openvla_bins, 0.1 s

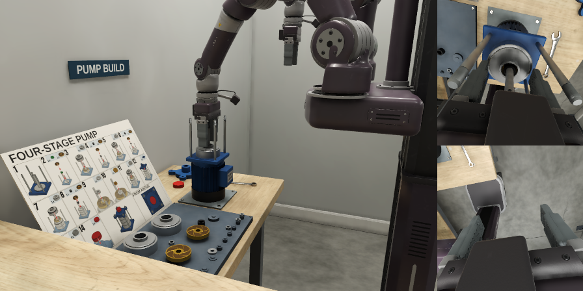R 266 -309 1264, -1 97 26, 37 -24 90, 94. L -33 -17 1091, 1 97 25, 38 -23 90, 68. Base. Camera 1180, 0 -97 -26

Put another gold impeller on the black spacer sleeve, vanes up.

128 128 128 128 128 128 255 128 117 125 128 128 128 185 128 128 128
